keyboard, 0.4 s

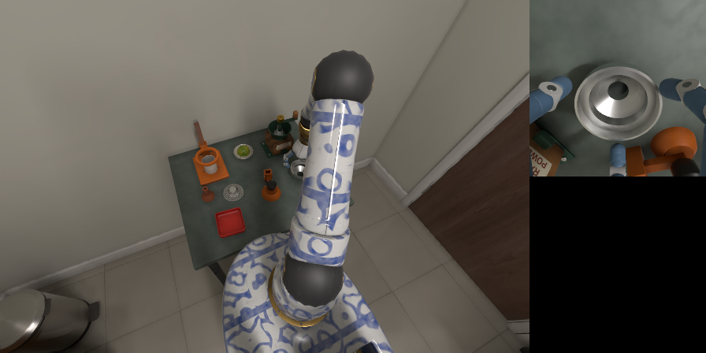R 145 716 552, 0 100 0, -60 0 -80, 92, tips 0 -57 147, 45 26 147, -46 26 147. Base. Head -24 55. Camera 781, 0 82 58, 100 0 0

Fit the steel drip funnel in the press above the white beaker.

> f7 x7 thumb 0 6 0 index -4 -2 0 middle 3 -2 0
